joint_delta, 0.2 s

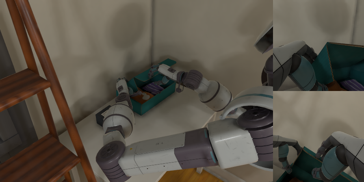R joints 31 22 -19 129 -11 -56 32, 709 -146 256, 70 3 -72, 72 3 70, 34, tips 22 31 153, 30 84 154, 6 86 155. L joints 80 33 -80 86 -11 -9 117, 847 -80 162, 24 -76 -61, -87 12 -49, 79, tips 22 -9 153, 29 -106 155, 5 -110 154. Torso joints 497. Base. Camera 7 776 999, 55 -60 -58, -74 -67 -1

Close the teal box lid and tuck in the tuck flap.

R495498500493493513502499t500499500i500501501m500498499 L515502482502514499504485t506474498i500512499m500511499
